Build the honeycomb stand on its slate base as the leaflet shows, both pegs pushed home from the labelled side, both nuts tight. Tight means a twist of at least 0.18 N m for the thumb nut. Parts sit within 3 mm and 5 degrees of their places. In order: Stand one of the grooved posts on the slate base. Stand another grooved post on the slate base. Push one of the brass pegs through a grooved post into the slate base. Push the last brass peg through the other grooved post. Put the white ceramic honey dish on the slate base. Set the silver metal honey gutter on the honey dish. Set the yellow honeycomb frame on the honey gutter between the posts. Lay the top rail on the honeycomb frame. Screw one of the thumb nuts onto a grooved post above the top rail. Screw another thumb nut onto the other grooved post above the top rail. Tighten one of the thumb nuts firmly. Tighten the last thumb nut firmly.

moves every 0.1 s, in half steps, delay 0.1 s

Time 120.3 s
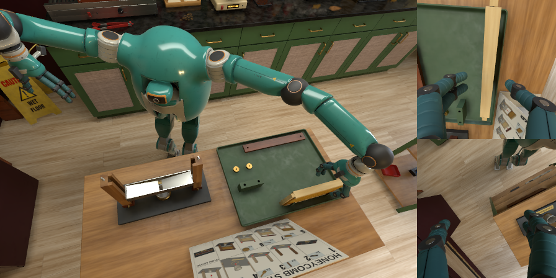C558 R372633376500600500598500483126t500425646i512574647m488574647e330606428 L622678317499600503528503404066t500542645i512459646m488459646e580621377

hold
hold
hold
hold
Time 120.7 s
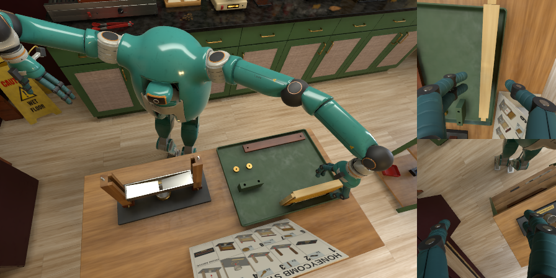C558 R372633375500600500598500483126t500425646i512574647m488574647e330607428 L622678317499600503528503404066t500542645i512459646m488459646e580621377

hold
Lt500491500i500509500m500509500
L500502500t500497500i500502500m500502500
L500506500t500486498i500510499m500510499
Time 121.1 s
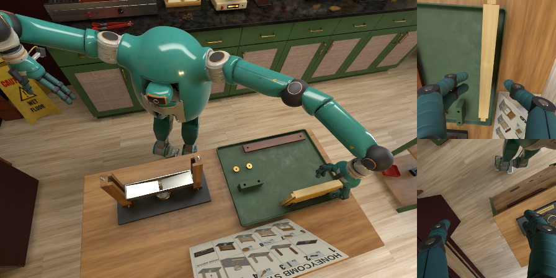C558 R372633375500600501598500483126t500425646i512574647m488574647e330607428 L622678317499600503528503404058t500538645i512462646m488462646e580621377

L500508500t500495500i500505500m500505500
L500510500t500496500
L500510500500502500500t500499501i500504501m500504501
L500510500t500488498i500509499m500509499
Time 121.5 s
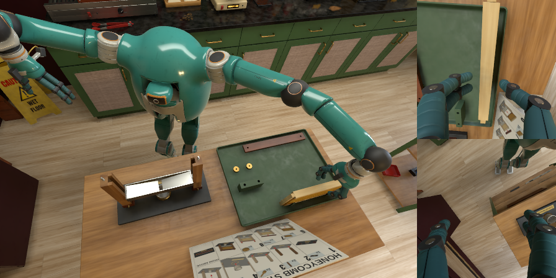C558 R372633375500600501598500483126t500425646i512574647m488574647e330607428 L622680316498600503528503404046t500531645i512468646m488468646e581621377

L500508500t500499500i500502500m500502500
L498510499
L498514499i500498501m500498501
L500520500
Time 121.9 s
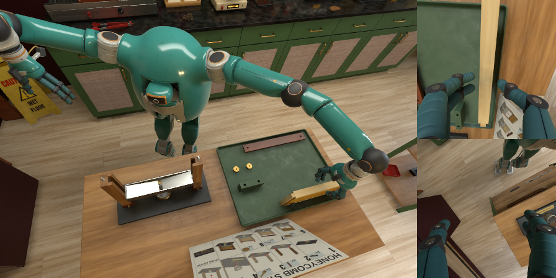C558 R372633375500600501598500483126t500425646i512574647m488574647e330607428 L621682316499600503527503404040t500529645i512471646m488471646e581622377

L502522501
L500520500
L500514500
hold
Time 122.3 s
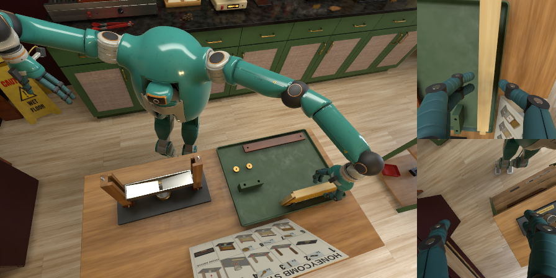C558 R372633375500600501598500483126t500425646i512574647m488574647e330607428 L621686316498600503527503404042t500530645i512471647m488471647e582623378

hold
hold
Lt500496501i500505500m500505500
hold
Lt500495500i500505500m500505500
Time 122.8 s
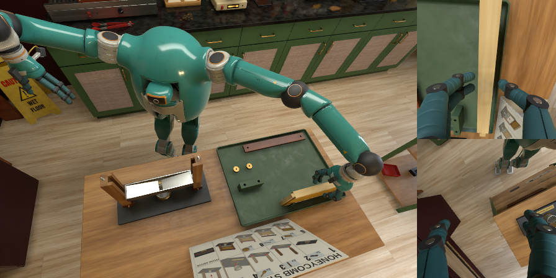C558 R372633375500600501598500483126t500425646i512574647m488574647e330607428 L622687317498600503527503404038t500528646i512473647m488473647e582624378

Lt500494500i500505500m500505500
Lt500494500i500505500m500505500
Lt500495500i500505500m500505500
Lt500494500i500505500m500505500
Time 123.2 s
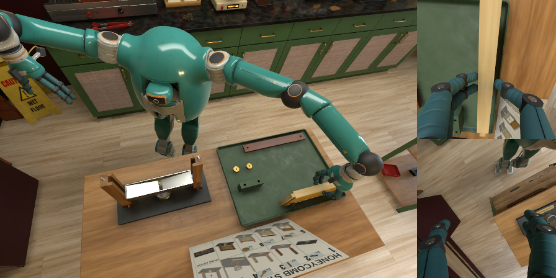C558 R372633375500600501598500483126t500425646i512574647m488574647e330607428 L622687317498600503527503404025t500521646i512479647m488479647e582624378

Lt500494500i500501500m500500499
Lt500488496i500509497m500509497
Lt500477489i500519493m500519493
Lt500469482i500527488m500527489
hold
Lt500470483i500527488m500527489
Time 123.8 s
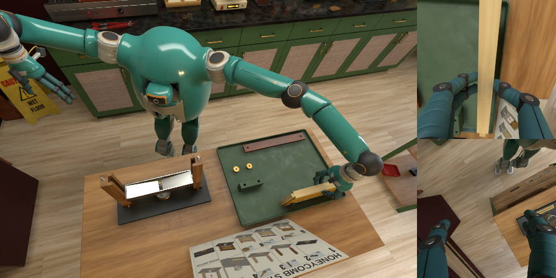C558 R372633375500600501598500483126t500425646i512574647m488574647e330607428 L622687317498600503527503404019t500517645i512481647m488480646e582624378

Lm500527488
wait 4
L500498500
hold
hold
L500490500
L500480500
L498462499498500499500
L494446501
L483428503
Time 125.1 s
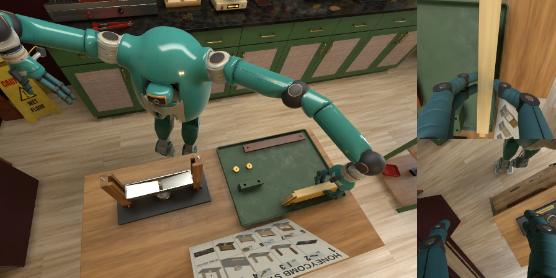C558 R372633375500600501598500483126t500425646i512574647m488574647e330607428 L622684316499600503527503404019t500517645i512481647m488480646e582622378

L468420504
L447414507
L430412510
L417408510
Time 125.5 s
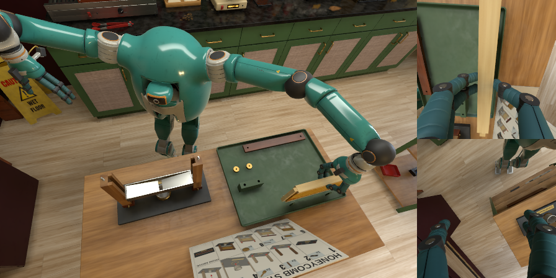C558 R372633375500600501598500483126t500425646i512574647m488574647e330606428 L615668317499600502527503404019t500517645i512481647m488480646e583614383

L412408511
L407410511
L404412511
L401416509e486470502
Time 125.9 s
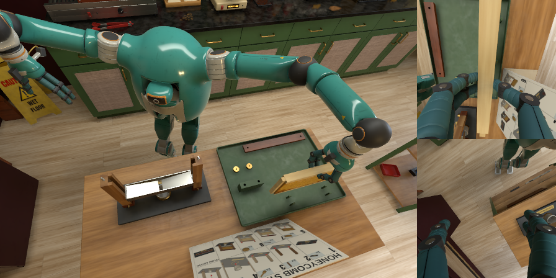C558 R372633375500600501598500483126t500425646i512574647m488574647e330606428 L597649319500600502527502404019t500517645i512480647m488480646e585608390

L397420508
L392424505
L390430504
L390430504
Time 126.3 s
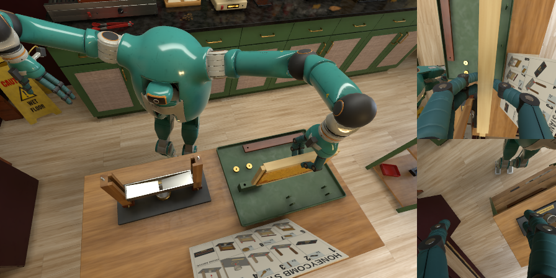C558 R372633375500600501598500483126t500425646i512574647m488574647e330606428 L576633321500600502527502404019t500517645i512481647m488480646e582602390

L390430504e460464477
L389432505e450450474
L389436505e444448478
L386444506e444456478
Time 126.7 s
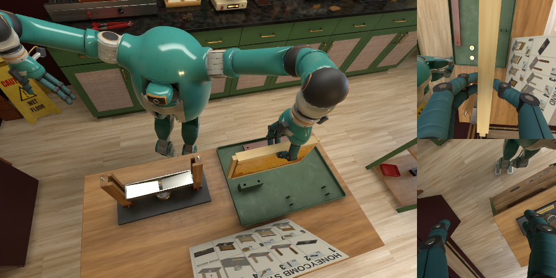C558 R372633375500600501598500483126t500425646i512574647m488574647e330607428 L552619322500600502527502404019t500517645i512481647m488480646e573594385

L383454506e443462477
L379464506e438464476
L376474506e437470475
L374478505e431470476
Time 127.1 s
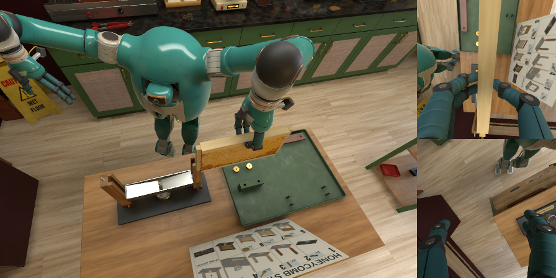C558 R372633375500600501598500483126t500425646i512574647m488574647e330607428 L527610323500600502527502404019t500517645i512481647m488480646e561585380

L375486501e423474473
L376494492502500501500e416482470
L377500484e410488471
L377506480
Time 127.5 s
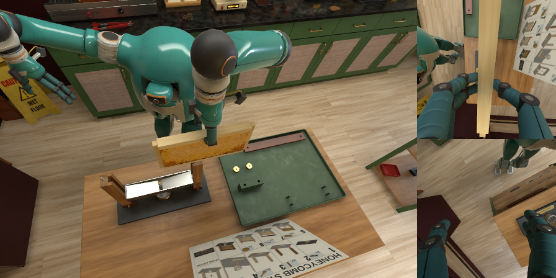C558 R372633375500600501598500483126t500425646i512574647m488574647e330606428 L500608323499600503527503404019t500517645i512481647m488480646e545580374

L380512477
L388510478
L405508482
L430504488
